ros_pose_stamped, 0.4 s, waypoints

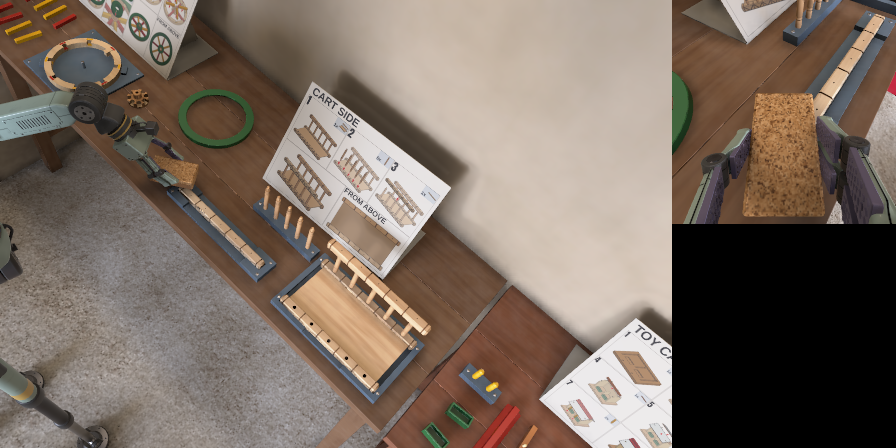R 671 -62 68, 30 -61 -73, -90 -45 0, 61. Base. Camera 128 -698 1213, 50 17 -85, 56 -81 17
pose: {position: {x: 0.6713, y: -0.0615, z: 0.0683}, orientation: {x: 0.791, y: -0.490, z: 0.311, w: 0.193}}
gripper: {position: 0.0607}
base: {forward: 0.0000, left: 0.0000, turn_left: 0.000}

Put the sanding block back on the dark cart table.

pose: {position: {x: 0.6876, y: -0.0210, z: 0.0728}, orientation: {x: 0.878, y: -0.306, z: 0.347, w: 0.122}}
gripper: {position: 0.0517}
base: {forward: 0.0000, left: -0.0001, turn_left: 0.000}
